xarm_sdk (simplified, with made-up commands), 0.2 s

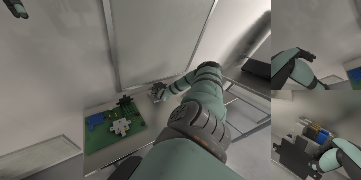R 332 -658 143, 69 -72 -4, -6 1 -100, 0, tips 14 33 104, 18 45 105, 4 44 105. L 423 -76 689, 0 0 -100, -100 0 0, 81, tips 13 10 103, 18 -89 104, 3 -90 105. Base. Head -46 41. Camera 50 -64 692, 52 -54 -66, -72 -70 0
right.set_servo_cartesian([331.7, -658.5, 143.0, -92.6, -1.9, -135.9])
right.set_gripper_position(0)
right.move_thumb(13.6, 33.1, 103.7)
right.move_index(18.0, 45.1, 104.9)
right.move_middle(3.8, 44.4, 105.4)
left.set_servo_cartesian([422.6, -76.2, 688.5, 179.9, 0.1, -89.9])
left.set_gripper_position(850)
left.move_thumb(12.7, 10.3, 103.3)
left.move_index(17.8, -89.0, 104.3)
left.move_middle(3.4, -89.5, 105.3)
base.move(0.0, 0.0, 0.0)
head.move(-45.7, 41.3)

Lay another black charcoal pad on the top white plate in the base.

right.set_servo_cartesian([333.2, -658.8, 133.9, -97.6, -4.9, -135.6])
right.set_gripper_position(4)
right.move_thumb(14.5, 45.8, 98.9)
right.move_index(17.5, 37.9, 101.9)
right.move_middle(4.0, 39.7, 103.1)
left.set_servo_cartesian([423.3, -76.1, 688.4, 179.8, 0.0, -89.9])
base.move(0.1, -0.1, 0.0)
